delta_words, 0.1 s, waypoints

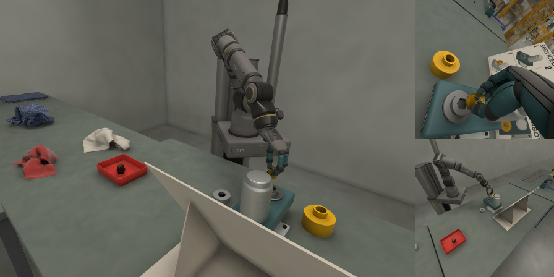R 195 306 530, -1 100 1, 32 1 -95, 17, tips 12 21 104, 18 51 105, 3 49 105. Base. Camera 1308, 1 38 92, 100 -3 0

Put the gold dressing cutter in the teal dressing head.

R right 5 down 23 near 1 tipaway 0 close 14t501516496i498490496m501496498 B500500500
